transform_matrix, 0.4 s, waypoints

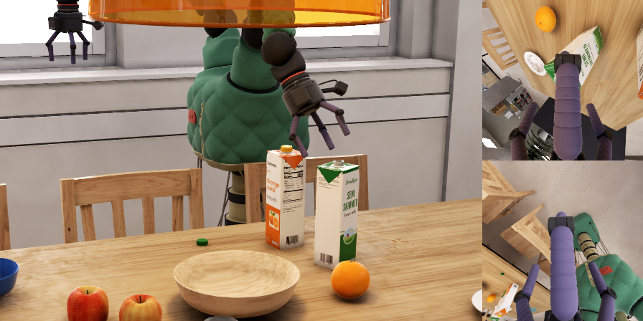R 573 6 1094, 0 0 -100, 0 -100 0, 102. L 177 923 999, -28 50 -82, 39 -72 -57, 101. Camera 961 2426 1372, -35 -91 -23, -93 36 1
right matrix: 1.000 0.000 -0.002 0.573 0.000 -1.000 -0.001 0.006 -0.002 0.001 -1.000 1.094; gripper: 0.102
left matrix: 0.879 0.388 -0.275 0.177 0.476 -0.721 0.504 0.923 -0.003 -0.574 -0.819 0.999; gripper: 0.101

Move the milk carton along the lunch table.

right matrix: 1.000 0.000 -0.001 0.573 0.000 -1.000 0.000 0.006 -0.001 0.000 -1.000 1.094
left matrix: 0.875 0.394 -0.281 0.160 0.483 -0.718 0.501 0.957 -0.004 -0.574 -0.819 0.943
